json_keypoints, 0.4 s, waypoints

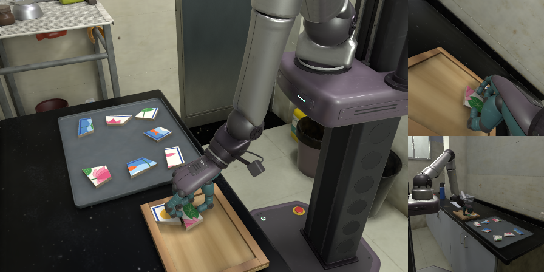R 457 197 17, 13 2 -99, 98 16 13, 21, tips 16 22 107, 17 71 108, 6 45 63, -10 43 56, -22 42 51. Base. Camera 577 775 623, -22 -80 -56, -96 27 -1
{"arm": {"points": [441.7, 194.2, 136.4, 437.1, 193.7, 14.7, 477.1, 200.3, 20.1], "thumb": [16.1, 22.2, 106.8], "index": [17.0, 71.3, 107.6], "middle": [6.2, 45.0, 62.6], "ring": [-10.2, 43.0, 56.0], "little": [-21.9, 42.2, 51.0]}, "base": [0.0, 0.0, 0.000]}

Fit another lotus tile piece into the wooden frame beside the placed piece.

{"arm": {"points": [441.8, 194.1, 136.3, 434.3, 193.2, 14.3, 479.9, 200.7, 20.3], "thumb": [16.1, 18.2, 106.8], "index": [16.8, 75.3, 107.6], "middle": [6.2, 44.0, 67.6], "ring": [-10.2, 43.0, 59.0], "little": [-21.9, 42.2, 53.0]}, "base": [-0.3, 0.5, 0.000]}
